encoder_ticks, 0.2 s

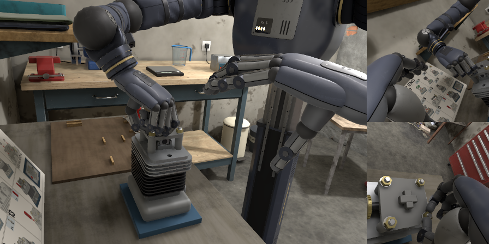R joints 75 20 -80 66 111 -78 -77, 545 -23 1054, 0 0 -100, -47 88 0, 1, tips 18 35 106, 19 59 109, 7 43 71, -10 40 63, -21 40 57. L joints 51 36 -27 63 120 -87 -75, 594 196 1166, 3 -65 -76, -4 76 -65, 96, tips 15 12 123, 21 -106 124, 4 -107 125, -13 -107 121, -28 -103 103. Torso joints 842. Base. Camera 895 335 1286, -72 -58 -36, -65 76 7
2901,2271,1135,2803,3312,1157,1175,1,18,35,106,19,59,109,7,43,71,-10,40,63,-21,40,57,2630,2452,1744,2770,3415,1061,1200,96,15,12,123,21,-106,124,4,-107,125,-13,-107,121,-28,-103,103,842,0,0,2048

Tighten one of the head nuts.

2898,2278,1135,2812,3307,1172,1195,1,20,53,95,22,39,95,7,43,68,-10,40,60,-21,40,56,2631,2451,1743,2769,3415,1061,1199,96,16,12,123,21,-106,124,4,-106,125,-13,-107,122,-28,-105,103,842,0,0,2048
